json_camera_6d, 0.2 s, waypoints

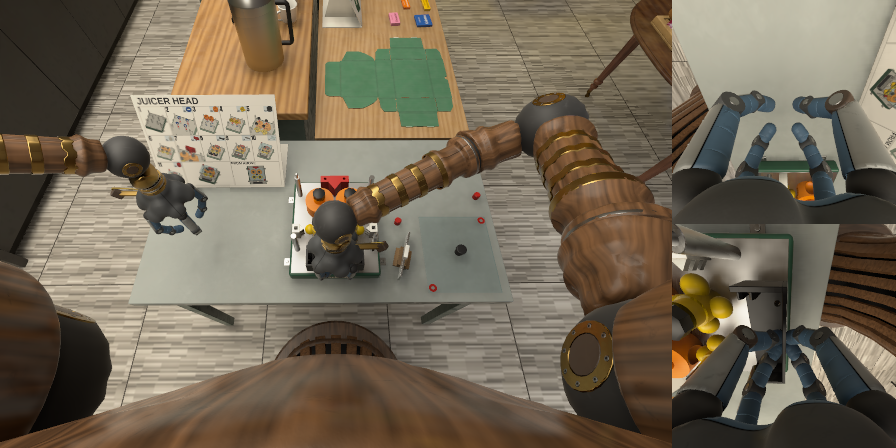R -2 113 821, 0 41 91, -70 66 -30, 4, tips 0 -12 177, 12 1 177, 1 12 177, -11 -1 177. L -417 -10 851, 0 44 90, -70 -64 31, 42, tips 0 31 178, 31 0 179, 0 -31 179, -31 0 179. Base. Head 0 64. Camera 891, 0 -44 -90
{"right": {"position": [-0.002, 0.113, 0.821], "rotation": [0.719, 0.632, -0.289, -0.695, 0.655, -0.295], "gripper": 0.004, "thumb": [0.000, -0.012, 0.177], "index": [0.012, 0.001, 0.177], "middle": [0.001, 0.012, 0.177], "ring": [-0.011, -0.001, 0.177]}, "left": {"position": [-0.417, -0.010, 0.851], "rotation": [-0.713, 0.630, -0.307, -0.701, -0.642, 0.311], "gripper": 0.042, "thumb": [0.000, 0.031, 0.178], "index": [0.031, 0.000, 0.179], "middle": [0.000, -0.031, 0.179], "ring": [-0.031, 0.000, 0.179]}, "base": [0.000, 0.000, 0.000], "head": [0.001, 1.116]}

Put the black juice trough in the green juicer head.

{"right": {"position": [-0.001, 0.115, 0.825], "rotation": [0.719, 0.633, -0.288, -0.695, 0.656, -0.295], "gripper": 0.000, "thumb": [0.002, 0.009, 0.162], "index": [-0.020, -0.013, 0.151], "middle": [-0.004, -0.019, 0.154], "ring": [0.017, 0.012, 0.155]}, "left": {"position": [-0.417, -0.010, 0.851], "rotation": [-0.713, 0.630, -0.307, -0.701, -0.642, 0.310], "gripper": 0.042, "thumb": [0.000, 0.030, 0.178], "index": [0.030, 0.000, 0.179], "middle": [0.000, -0.031, 0.179], "ring": [-0.031, 0.000, 0.179]}, "base": [0.000, 0.000, 0.000], "head": [0.001, 1.116]}
